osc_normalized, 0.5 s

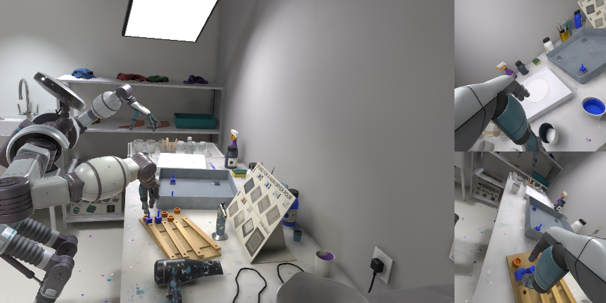R 542 -371 893, 0 0 -100, 47 88 0, 18, tips 21 31 153, 23 85 154, 8 54 93. L 564 463 1046, 0 0 -100, -99 17 0, 119, tips 21 14 152, 30 -130 154, 6 -130 154. Base. Camera 422 -1787 1560, 29 92 -27, 96 -28 8

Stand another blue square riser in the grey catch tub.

[-0.010, -0.003, -0.074, 0.000, 0.000, 0.000, 0.78, -0.001, 0.039, 0.000, 0.001, -0.021, 0.000, 0.000, 0.000, 0.000, 0.000, 0.000, 0.000, 0.000, 0.000, 0.000, -1.00, 0.000, 0.000, 0.000, 0.000, 0.000, 0.000, 0.000, 0.000, 0.000, 0.000, 0.000, 0.000]
